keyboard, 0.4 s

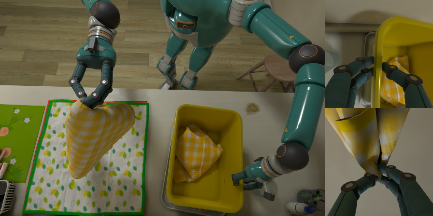R -146 421 188, -7 3 -100, 100 -1 -7, 0, tips 0 -5 146, 12 5 147, -12 3 147. L 296 758 33, -27 93 -25, -96 -24 13, 5, tips 0 11 145, 12 -15 146, -12 -7 146. Camera 960, 4 92 38, 100 -4 0

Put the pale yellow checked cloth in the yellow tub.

R> d80 r52 s15 k7 q3 L> x5
